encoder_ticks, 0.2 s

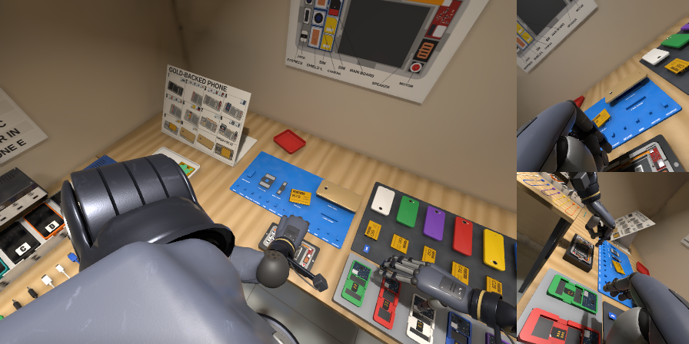R joints 26 25 -35 85 84 -76 -73, 460 -65 89, -4 26 -97, -13 96 26, 96, tips 15 -12 123, 21 106 124, 4 106 125, -13 107 122, -28 104 102. L joints -18 30 -39 125 -45 -75 78, 365 203 71, 32 13 -94, -86 -37 -34, 0, tips 21 -44 80, 17 -48 124, 6 -44 75, -10 -40 66, -23 -39 60. Torso joints 814. Base. Head 51 51. Camera 98 59 715, 39 49 -78, 78 -62 0
2345,2333,1648,3018,2999,1183,1218,96,15,-12,123,21,106,124,4,106,125,-13,107,122,-28,104,102,1845,2387,1599,3473,1533,1192,2931,0,21,-44,80,17,-48,124,6,-44,75,-10,-40,66,-23,-39,60,814,0,0,2048,2633,2629

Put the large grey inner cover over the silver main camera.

2345,2333,1648,3018,2999,1183,1218,96,15,-12,123,21,106,124,4,106,125,-13,107,122,-28,104,102,1845,2387,1599,3473,1533,1192,2931,0,19,-34,109,15,-75,128,6,-44,75,-10,-40,67,-22,-38,60,814,0,0,2048,2632,2629
